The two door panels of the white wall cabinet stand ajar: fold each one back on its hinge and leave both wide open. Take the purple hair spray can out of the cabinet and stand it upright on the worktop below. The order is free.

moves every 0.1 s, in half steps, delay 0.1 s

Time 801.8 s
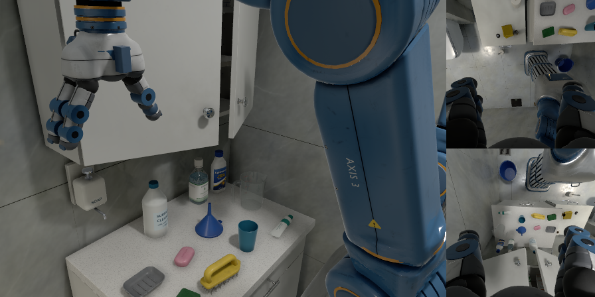C524 R574520462500600500436500423115t500428616i515570617m485570617e621498409 L458539356500600500563500577115t500572616i515429617m485429617e519500311

hold
R493504501503496500500
R484510503507492499500
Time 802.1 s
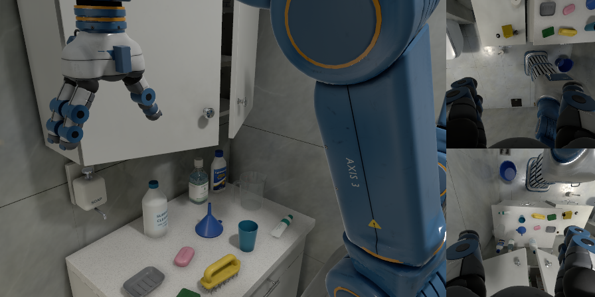C524 R574521462500600500437500423115t500428616i515570617m485570617e621498409 L458539356500600500563500577115t500572616i515429617m485429617e519500311

R465522505514482499500
R443536509522470498500
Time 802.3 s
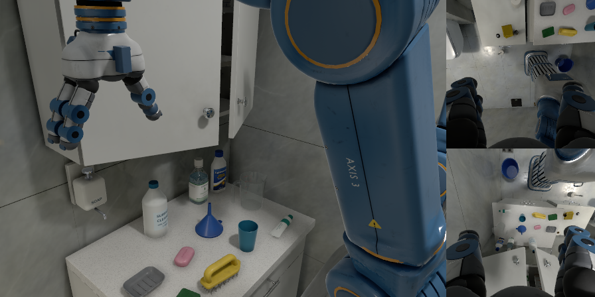C524 R572522462500600504440503420115t500428616i515570617m485570617e621498409 L458539356500600500563500577115t500572616i515429617m485429617e519500311

R430544512526464497500
R423548513529460497500
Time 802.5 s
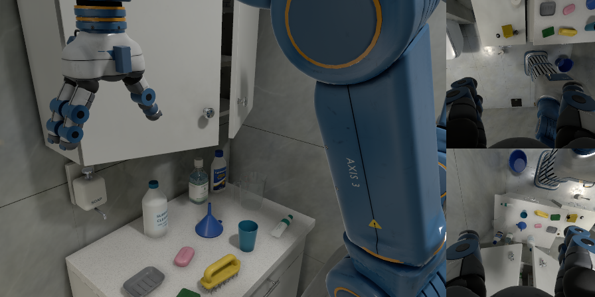C524 R565527464500599513451511414115t500428616i515570617m485570617e620498409 L458539356500600500563500577115t500572616i515429617m485429617e519500311

R422552514530458499500
R422552514532458498500
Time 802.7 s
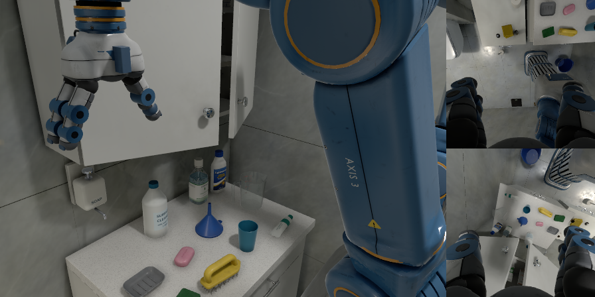C524 R556532465499597524465522409115t500428616i515570617m485570617e619498410 L458539356500600500563500577115t500572616i515429617m485429617e519500311

R422550514532460498500
R422550514532460498500
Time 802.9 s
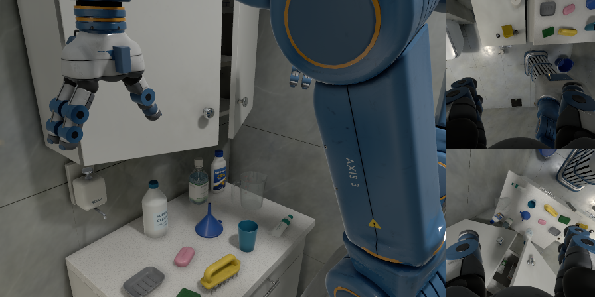C524 R547538467495594535480533408115t500428616i515570617m485570617e618498411 L458539356500600500563500577115t500572616i515429617m485429617e519500311

R420552515530458499500
R420552515530458499500
